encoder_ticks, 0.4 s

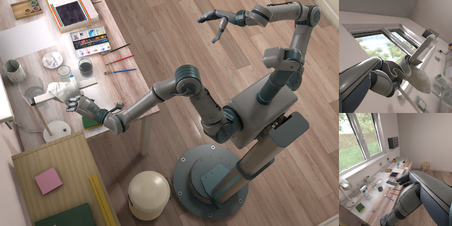R joints 133 49 101 120 75 81 -98, 404 32 1292, 10 70 -71, 99 -11 3, 93, tips 15 -10 122, 21 103 119, 4 105 123, -13 105 119, -28 101 98. L joints 148 11 -55 111 -46 71 9, 510 625 1110, 66 45 -60, -58 -20 -79, 0, tips 16 -45 119, 22 -58 122, 4 -55 122, -12 -51 120, -28 -53 107. Torso joints 782. Camera -161 803 2404, 28 -33 -90, -61 -79 10
3558,2608,3194,3417,2896,2973,930,93,15,-10,122,21,103,119,4,105,123,-13,105,119,-28,101,98,3731,2168,1421,3312,1521,2851,2150,0,16,-45,119,22,-58,122,4,-55,122,-12,-51,120,-28,-53,107,782

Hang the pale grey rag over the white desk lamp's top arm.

3558,2608,3194,3417,2896,2973,930,93,15,-10,122,21,103,119,4,105,123,-13,105,119,-28,101,98,3730,2168,1421,3317,1520,2857,2146,1,15,-35,122,22,-64,123,4,-68,125,-13,-65,124,-31,-64,109,782
